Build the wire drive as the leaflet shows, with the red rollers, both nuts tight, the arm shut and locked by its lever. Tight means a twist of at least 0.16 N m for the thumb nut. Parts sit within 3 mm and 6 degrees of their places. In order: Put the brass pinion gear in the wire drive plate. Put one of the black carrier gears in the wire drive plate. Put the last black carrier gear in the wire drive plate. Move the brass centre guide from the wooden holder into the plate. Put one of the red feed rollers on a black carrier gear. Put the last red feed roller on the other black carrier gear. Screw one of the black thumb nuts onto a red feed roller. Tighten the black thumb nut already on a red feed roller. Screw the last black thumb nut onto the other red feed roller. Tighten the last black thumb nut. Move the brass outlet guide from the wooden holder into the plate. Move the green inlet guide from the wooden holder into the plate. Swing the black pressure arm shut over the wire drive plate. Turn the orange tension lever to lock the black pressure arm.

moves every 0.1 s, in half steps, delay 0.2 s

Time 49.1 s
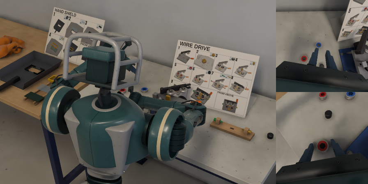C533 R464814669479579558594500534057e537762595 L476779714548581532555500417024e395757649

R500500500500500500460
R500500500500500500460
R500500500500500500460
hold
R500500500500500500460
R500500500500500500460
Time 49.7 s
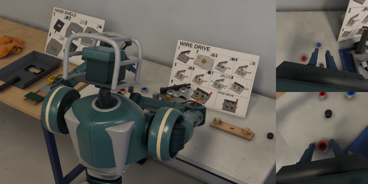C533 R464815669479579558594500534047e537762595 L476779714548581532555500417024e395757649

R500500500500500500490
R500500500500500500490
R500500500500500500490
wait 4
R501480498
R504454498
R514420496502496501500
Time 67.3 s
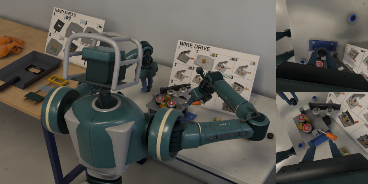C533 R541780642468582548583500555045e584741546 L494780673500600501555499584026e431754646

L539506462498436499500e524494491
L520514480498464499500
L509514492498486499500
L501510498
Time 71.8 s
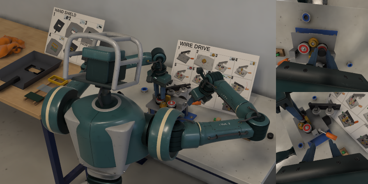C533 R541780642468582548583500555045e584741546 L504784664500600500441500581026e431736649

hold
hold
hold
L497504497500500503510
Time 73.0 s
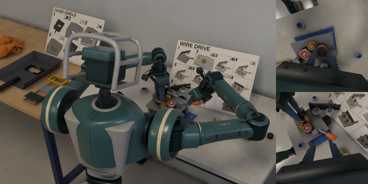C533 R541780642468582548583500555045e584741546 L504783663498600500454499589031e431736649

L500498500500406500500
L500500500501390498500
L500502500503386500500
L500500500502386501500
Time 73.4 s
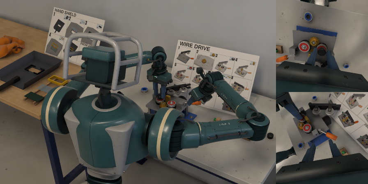C533 R541780642468582548583500555045e584741546 L504782663499600500412499547031e431736649

L500500500500386500500
L500500500500384500500
L499500502502386501500e501510498
L500500500502386501500
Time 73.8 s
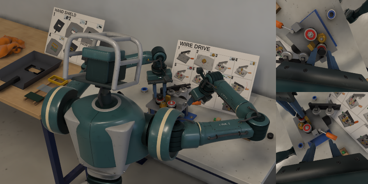C533 R541780642468582548583500555045e584741546 L504782663499600499402499478031e431736649

L500500500503386500500
L500500500503386500500
L500500500501386498500
L500500500500386500500
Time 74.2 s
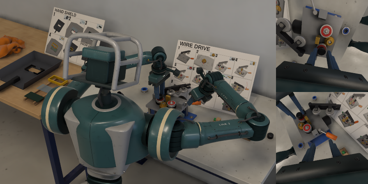C533 R541780642468582548583500555045e584741546 L504782663498600500459499409031e431738649

L500500500500386500500
L500500500502386501500
L500500500502386501500
L500500500502384501500
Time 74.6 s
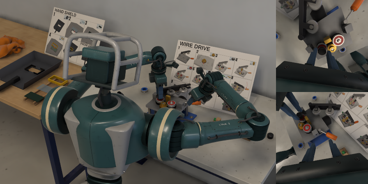C533 R541780642468582548583500555045e584741546 L504782663499600499528500404031e431739649

L500500500503384500500e501512498
L500500500503386500504
L501500498500386500500
L500500500500386500500
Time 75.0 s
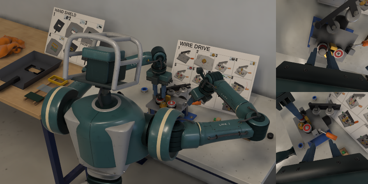C533 R541780642468582548583500555045e584741546 L504782663499600500590501456032e432740649

L500500500502384501500
L500500500502396501500
L503500500501416498500
L500500500500444500500
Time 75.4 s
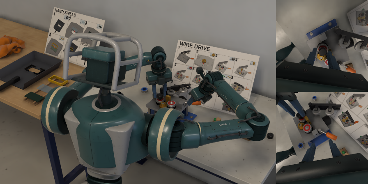C533 R541780642468582548583500555045e584742546 L504782663498600499591502542035e432742648

L500502500500474500500
L500506500
L500512500
L498512499500500500478
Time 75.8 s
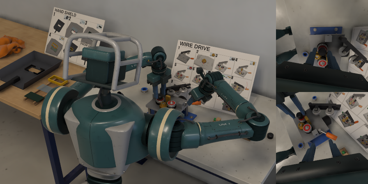C533 R541780642468582548583500555045e584742546 L504783663499600499577501564035e432743648

L500506500
hold
hold
R500500500
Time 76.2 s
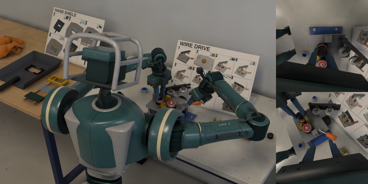C533 R541780642468582548583500555045e584742546 L504784663499600500577501564027e432744648

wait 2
L498502499499526502500
L498502499499554502500
L497502497499584502500
L497502497499604502500
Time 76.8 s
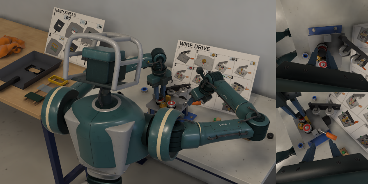C533 R541780642468582548583500555045e584742546 L504784663499600500584501555027e432744648

L497502497499614502500
L497502497499616502500
L497502497499616502500
L497502497499616502500e500500500
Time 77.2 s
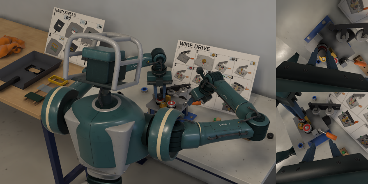C533 R541780642468582548583500555045e584742546 L504784664499600500597501476027e431741649

L497502497499614502500
L497502497497616503500
L497502497497616503500
L497502497499616502500
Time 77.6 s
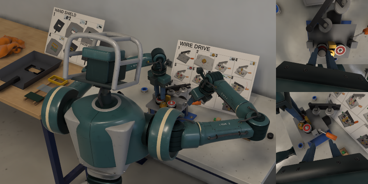C533 R541780643468582548583500555045e584741546 L504784664499600500548500412027e431741649

L497502497499616502500
L497502497499616502500
L497502497499616502500
L497502497499616502500
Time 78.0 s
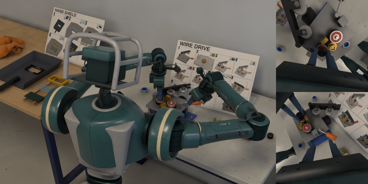C533 R541780642468582548583500555045e584741546 L504784664499600500479500402027e431739649

L497502497497616503500
L497502497497618503500
L497502497497616500500
L497502497496616502500
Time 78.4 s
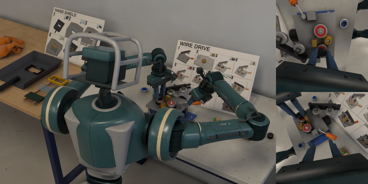C533 R541780642468582548583500555045e584741546 L504784664499600501409500458027e431737649

L497502497497616503500
L497502497499616502500
L497502497499614502500
L497502497499614502500
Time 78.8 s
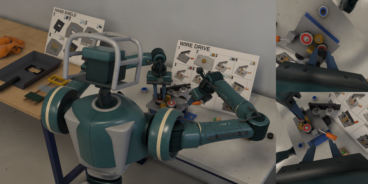C533 R541780642468582548583500555045e584741546 L504784664500600500404500528027e431737649

L497502497499598502500
L497502497499574502500e506506500
L497502497499540502500
hold
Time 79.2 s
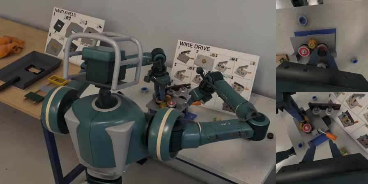C533 R541780642468582548583500555045e584741546 L504784664500600500451500587027e431736649

L497502497500504503500
hold
hold
L497502497499500502510
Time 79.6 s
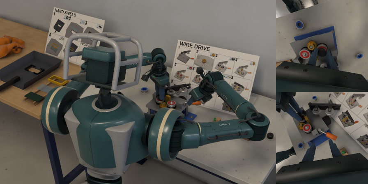C533 R541780642468582548583500555045e584742546 L504784664500600500457500590027e431737649

L497502497499500502505
hold
L500494500
L500488500502496501500
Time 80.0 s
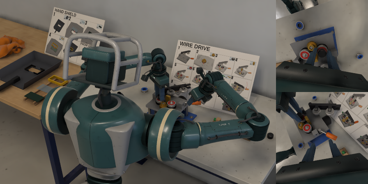C533 R541780642468582548583500555045e584742546 L504785663499600499457500590032e431737649

L500488500502474501500
L500492500500448500500
L502496501500420500500
L499498502500398500500
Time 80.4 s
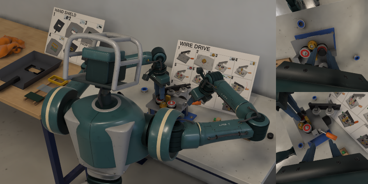C533 R541780642468582548583500555045e584742546 L504783663499600500442499581032e431736649

L500500500502388501500
L500500500502386501500
L500500500503386500500
L500502500503384500500
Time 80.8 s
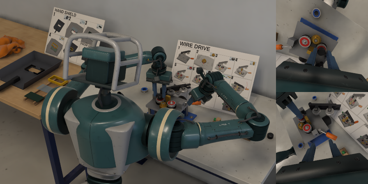C533 R541780642468582548583500555045e584742546 L504782663498600499402498519032e431736649

L500500500501384498500
L500500500500384500500
L499500502500386500500
L500500500502386501500
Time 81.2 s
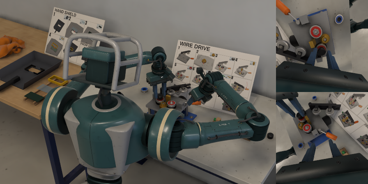C533 R541780642468582548583500555045e584742546 L504782663499600500414499449032e431737649

L500500500502386501500
L500500500503386500500
L500500500501386498500e500512500
L500500500501384498500
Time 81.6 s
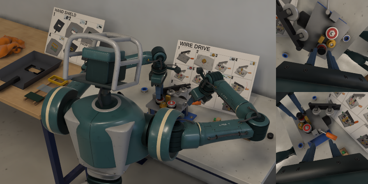C533 R541780642468582548583500555045e584742546 L504783663498600500488499401032e431738649

L500500500502384501500
L500500500502384501500
L500500500502386501500
L500500500500386500504
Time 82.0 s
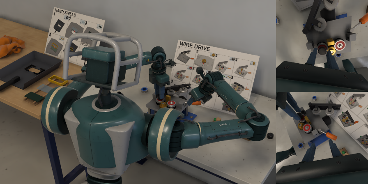C533 R541780642468582548583500555045e584742546 L504782663498600500557501418032e431739649

L502500501501386498500
L500500500503384500500
L500500500502386501500
L500500500500390500500
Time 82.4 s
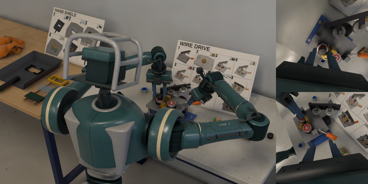C533 R541780642468582548583500555045e584742546 L504782663499600500600501495036e432741649

L500500500500406500500
L500500500500428500500
L501500498500460500500
L501504498
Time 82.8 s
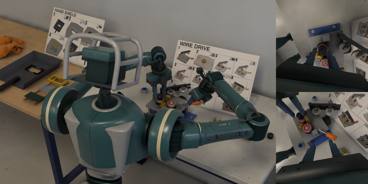C533 R541780642468582548583500555045e584742546 L504782663499600499581501558036e432742649

L500510500500498500500
L500514500500500500478
L500510500
hold
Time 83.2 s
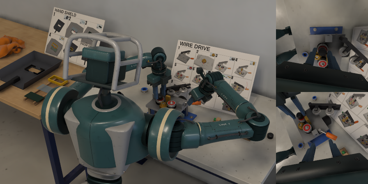C533 R541780642468582548583500555045e584742546 L504784663499600499577501564033e432743648

hold
hold
hold
L498502499499526502500
L497502497499554502500
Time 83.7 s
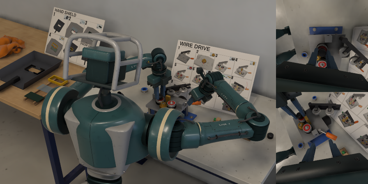C533 R541780642468582548583500555045e584742546 L504784663499600500577501564026e432743648

L497502497500584500500
L497502497499604502500
L497502497499612502500e500498500
L497504497499616502500
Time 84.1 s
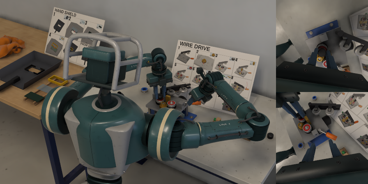C533 R541780643468582548583500555045e584742546 L504784663499600500599501516026e432742649

L497504497499618502500
L497504497499616502500
L497504497499614502500
L497504497499616502500
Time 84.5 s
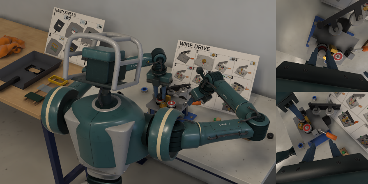C533 R541780642468582548583500555045e584741546 L504784664499600500579501439026e431740649

L497504497497616503500
L497504497497618503500
L497504497499616502500
L497504497497616500500
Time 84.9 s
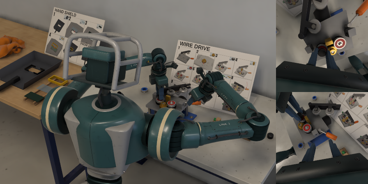C533 R541780642468582548583500555045e584741546 L504784664499600500510500400026e431739649

L497504497496616502500
L497504497497616503500
L497504497497618503500
L497504497497614503500
